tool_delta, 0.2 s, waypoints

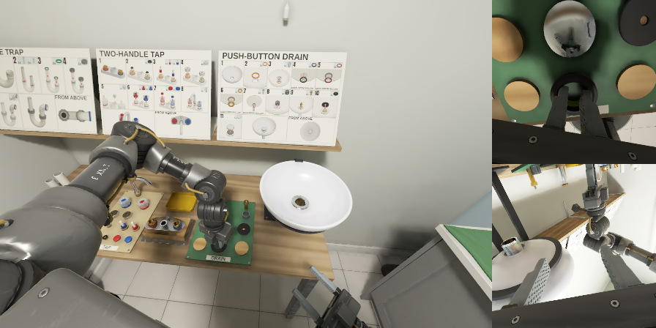R 162 558 176, -67 -16 73, -74 0 -68, 70. L -104 669 342, 0 100 0, 90 0 -44, 17. Base. Head 21 40. Camera 1468, 0 64 77, 100 0 0

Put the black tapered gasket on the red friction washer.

R500500500 L500499499500500500495 E500500
